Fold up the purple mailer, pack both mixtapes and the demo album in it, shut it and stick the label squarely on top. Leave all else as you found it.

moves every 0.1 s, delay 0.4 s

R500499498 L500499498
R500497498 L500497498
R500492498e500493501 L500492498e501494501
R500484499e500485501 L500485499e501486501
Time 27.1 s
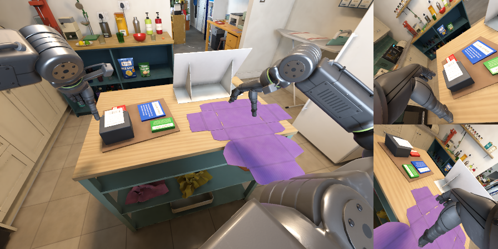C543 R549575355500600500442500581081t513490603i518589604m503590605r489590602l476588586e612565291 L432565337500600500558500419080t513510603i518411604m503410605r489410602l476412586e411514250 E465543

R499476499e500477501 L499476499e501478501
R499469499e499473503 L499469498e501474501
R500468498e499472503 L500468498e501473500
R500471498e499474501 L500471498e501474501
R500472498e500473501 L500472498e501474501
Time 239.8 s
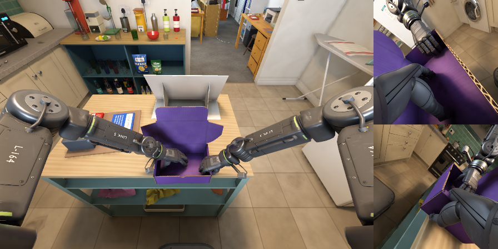C547 R525654320498600500400498498007t513534603i519554604m504555603r489555602l477557592e589551303 L488654329502600501402503480080t513507603i518411604m504411606r489410602l477412586e420555305 E500547

Rl500501500
hold
Rt505536475 Lm501498500
hold
Rt504535477m500498499
Rt502528484i499492497m500501500r501499500 Lt500499500
Rt501523488i499495498m500502500 Lm500497501
Rt501519491i499497499m500503501
Rt500516493i499499499m500501500r500499500
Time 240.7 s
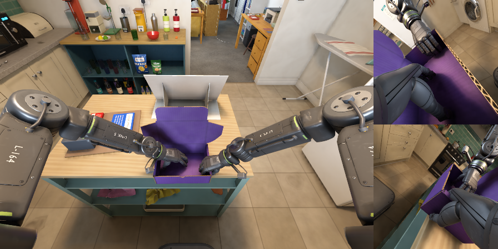C547 R525654320498600500400498498007t513535603i519554604m504555604r489554601l476557592e589551303 L488654329502600501402502480080t513507603i518411604m503411605r489410602l477412586e420555305 E500547

Rt500514494i499500500m500501500r499500500
R500498500500501502500t500513495i500501500m500501500
Rt500512495r500501500
hold
Rt502512496i500499500 Lm501497501
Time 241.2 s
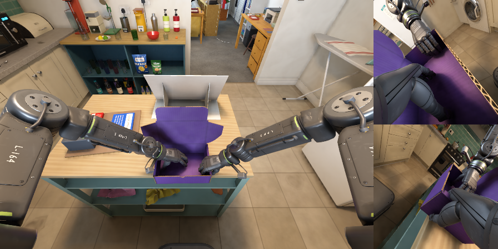C547 R525653320497600500400497498010t513533604i518554604m504557604r490555602l476557592e589551303 L488654329502600501402502480080t513507603i518411604m503411605r489410602l477412586e420555305 E500547

Rt502511496r500499500
hold
Rm500501501
Lm501496500
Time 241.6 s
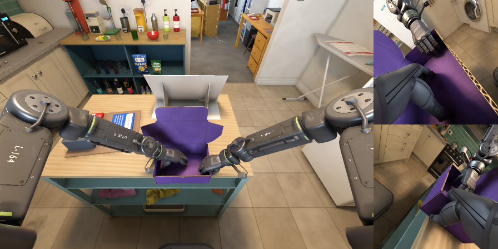C547 R525653320496600500400496499011t512533604i518555604m504558604r490556602l476557592e590552303 L488654329502600501402502480080t513507603i518411604m503411605r489410602l477412586e420555305 E500547

Rt501511496m500501500
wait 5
Lm500496500
hold
hold
Rt502520490i500494498m500497499
Rt505532480i499487495m500493498r500498499 Lt501500500
Rt506537475i499484494m500492498
Rt506537475i499484494m500493498r501495499l501497500
R499497500i500484494 Lm500495501
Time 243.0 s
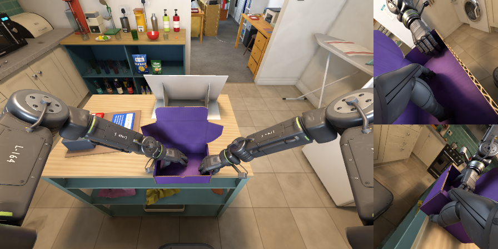C547 R525653320496600500400496499012t513533604i518555604m504559604r489555602l477557592e590552303 L488654329502600501402502480080t513507603i518411604m503411605r489410602l477412586e420555305 E500547

R498496500t506537475m500496499
Rr500496499 Lm501495501
R498496499
hold
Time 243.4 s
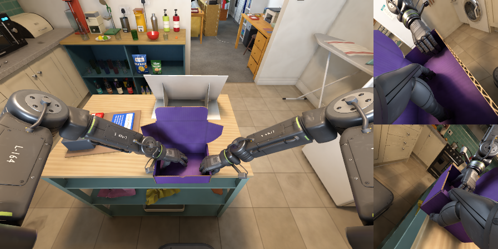C547 R525653320497600500400497499004t513536603i517552603m504553603r490553601l477556592e590552303 L488654329502600501402502480080t513507603i518411604m503411605r489410602l477412586e420555305 E500547

hold
R498498500 Lm500494500
R499500500m500495498
hold
Lm500493500
